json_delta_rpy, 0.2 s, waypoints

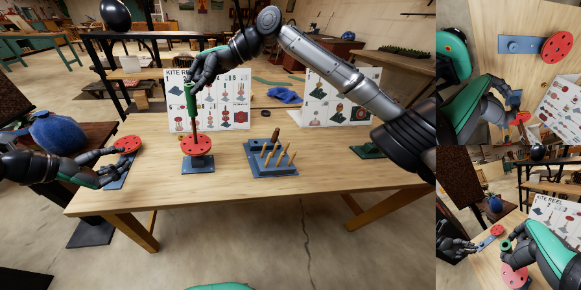R 562 29 1095, -37 60 -71, 86 51 -2, 11, tips 15 28 124, 15 64 125, 6 45 63, -10 43 56, -22 42 51. L 478 239 932, 67 -73 -13, 9 -10 99, 32, tips 15 -24 124, 24 -70 126, 6 -71 125, -10 -40 66, -22 -39 59. Base. Head -5 32. Camera 170 -8 1248, 73 -7 -68, -9 -100 2

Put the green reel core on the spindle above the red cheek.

{"right": {"position": {"x": 0.3, "y": 0.1, "z": -16.4}, "grip": 0.00, "thumb": {"thumb_x": 2.1, "thumb_y": 16.8, "thumb_z": -5.0}, "index": {"index_x": 2.5, "index_y": -16.3, "index_z": -5.0}, "middle": {"middle_x": 0.0, "middle_y": 0.1, "middle_z": 0.0}, "ring": {"ring_x": -0.3, "ring_y": -0.5, "ring_z": -0.1}, "little": {"little_x": 0.4, "little_y": 0.0, "little_z": -0.1}}, "left": {"position": {"x": 0.0, "y": -0.1, "z": 0.0}, "thumb": {"thumb_x": 0.2, "thumb_y": -0.4, "thumb_z": 0.0}, "index": {"index_x": 0.0, "index_y": 0.2, "index_z": 0.0}, "middle": {"middle_x": 0.0, "middle_y": 0.8, "middle_z": -0.1}, "ring": {"ring_x": -0.1, "ring_y": 0.7, "ring_z": -0.5}, "little": {"little_x": 0.2, "little_y": 0.1, "little_z": -0.2}}, "head": {"pan": 0.2, "tilt": -0.1}}
